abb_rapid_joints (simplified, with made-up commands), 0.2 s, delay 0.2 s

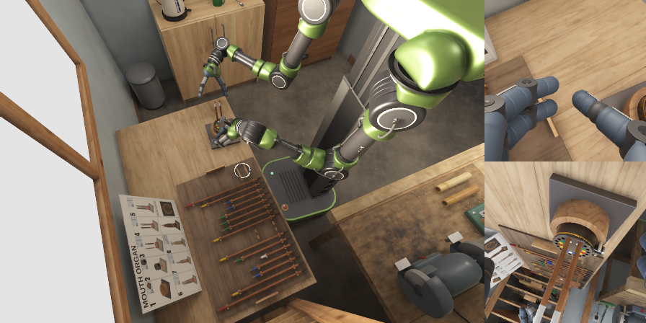R joints 49 6 91 72 -92 134, 465 -379 936, 18 66 -73, -91 -18 -38, 126, tips 0 -75 146, 12 74 147, -12 74 147. L joints -31 -2 115 32 -72 77, 510 -74 995, 70 -21 -68, -42 -89 -15, 12, tips 0 15 146, 12 -14 147, -12 -14 146. Torso joints 693. Base. Camera 559 502 1911, -12 -43 -90, -96 28 0
T_ROB_R: MoveAbsJ [48.6,6.2,91.4,71.7,-91.8,133.6], v10, fine, tool0;
T_ROB_R: g_MoveTo 126.1;
T_ROB_R: Set_thumb [0.0,-74.9,145.6];
T_ROB_R: Set_index [11.5,73.6,146.7];
T_ROB_R: Set_middle [-11.5,73.6,146.7];
T_ROB_L: MoveAbsJ [-31.1,-2.2,115.4,31.5,-71.6,76.7], v10, fine, tool0;
T_ROB_L: g_MoveTo 12.0;
T_ROB_L: Set_thumb [0.0,15.0,145.5];
T_ROB_L: Set_index [11.5,-14.3,146.8];
T_ROB_L: Set_middle [-11.5,-13.9,146.3];
Set_torso [692.8];
Set_base [0.0,0.0,0.0];

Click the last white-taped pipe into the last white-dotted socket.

T_ROB_L: MoveAbsJ [-17.8,-0.4,111.1,30.9,-80.8,76.7], v300, fine, tool0;
T_ROB_L: Set_thumb [0.0,14.6,145.7];
T_ROB_L: Set_index [11.5,-13.8,146.4];
T_ROB_L: Set_middle [-11.5,-14.0,146.2];
Set_base [-0.1,0.0,0.0];
